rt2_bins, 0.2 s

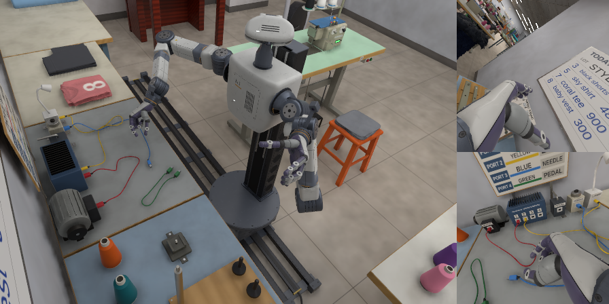R 521 -222 915, 30 67 -68, 85 -51 -12, 13, tips 15 27 125, 15 67 125, 6 44 74, -10 40 66, -21 39 60. L 448 433 1268, 96 -23 13, -24 -97 1, 96, tips 15 12 123, 21 -106 124, 4 -106 125, -13 -107 122, -28 -104 102. Base. Camera 940 752 1851, -50 -50 -71, -76 65 8

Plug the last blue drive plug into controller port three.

0 131 155 123 117 120 153 221 128 128 128 128 128 128 128 128 128 128 128 128 128 128 128 128 128 128 128 128 128 0 128 128 128 128 128 128 128 128 128 128 128 128 128 128 128 128 128 128
